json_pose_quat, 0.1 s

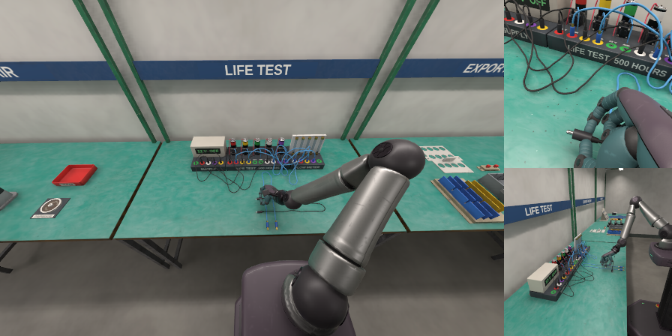R 480 95 37, -1 49 -87, 100 2 0, 2, tips 18 34 106, 20 55 109, 7 45 63, -10 43 56, -22 42 51. Base. Camera 21 151 783, 67 -2 -74, -3 -100 0
{"arm": {"position": [0.480, 0.095, 0.037], "rotation": [0.180, -0.678, -0.690, -0.177], "gripper": 0.002, "thumb": [0.018, 0.034, 0.106], "index": [0.020, 0.055, 0.109], "middle": [0.007, 0.045, 0.063], "ring": [-0.010, 0.043, 0.056], "little": [-0.022, 0.042, 0.051]}, "base": [0.000, 0.000, 0.000]}

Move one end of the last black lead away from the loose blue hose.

{"arm": {"position": [0.485, 0.075, 0.040], "rotation": [0.177, -0.689, -0.680, -0.179], "gripper": 0.000, "thumb": [0.018, 0.041, 0.102], "index": [0.021, 0.044, 0.102], "ring": [-0.010, 0.043, 0.055], "little": [-0.021, 0.041, 0.051]}}
